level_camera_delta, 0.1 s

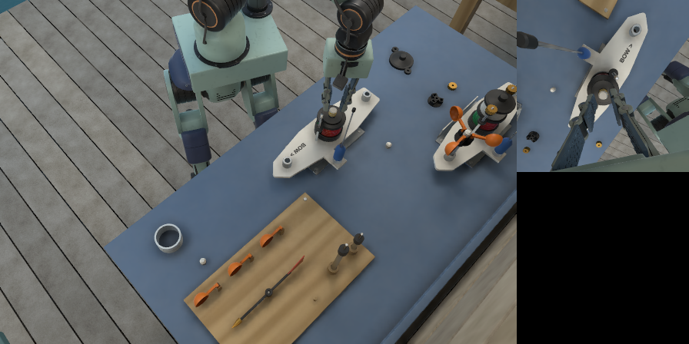R 190 832 635, 0 100 0, -100 0 4, 28. Base. Camera 1004, 0 88 47, 100 0 0

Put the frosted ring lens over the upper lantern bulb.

R490470497500500500500
